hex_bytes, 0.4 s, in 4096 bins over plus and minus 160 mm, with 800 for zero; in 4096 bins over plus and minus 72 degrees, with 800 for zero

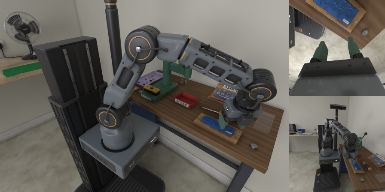R 311 384 422, 0 96 27, 100 0 -2, 58. Base. Camera 1345, -1 53 85, 100 1 0

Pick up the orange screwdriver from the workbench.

AF8BCC9DA8D882B50F7FE800800800
